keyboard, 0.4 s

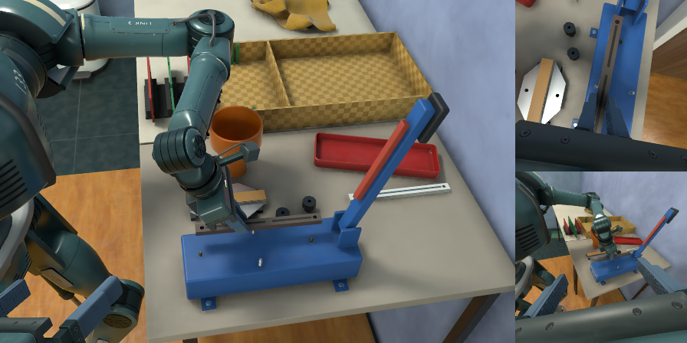R -181 488 273, 32 38 87, 91 -37 -17, 110. L 0 732 552, 44 90 6, 14 0 -99, 16. Base. Camera 847, 3 74 68, 100 -4 0

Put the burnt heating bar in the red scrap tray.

L> d34 w83 e3 x6
